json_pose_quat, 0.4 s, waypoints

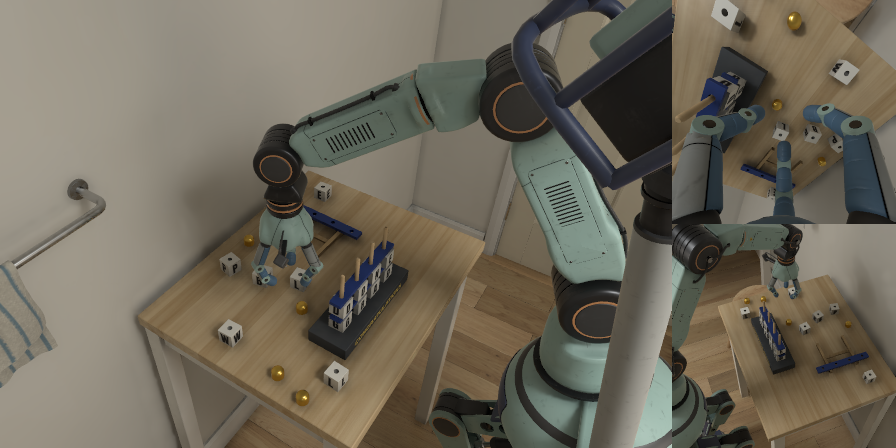R 453 116 148, -2 0 -100, 99 -11 -2, 50, tips 0 -33 147, 28 17 147, -28 17 147. Base. Camera 101 727 880, 30 -69 -66, -91 -42 3
{"arm": {"position": [0.453, 0.116, 0.148], "rotation": [0.006, -0.746, -0.666, 0.009], "gripper": 0.050, "thumb": [0.000, -0.033, 0.147], "index": [0.028, 0.017, 0.147], "middle": [-0.028, 0.017, 0.147]}, "base": [0.000, 0.000, 0.000]}

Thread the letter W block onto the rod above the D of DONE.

{"arm": {"position": [0.539, 0.197, 0.047], "rotation": [0.000, -0.740, -0.673, -0.001], "index": [0.028, 0.016, 0.147]}}
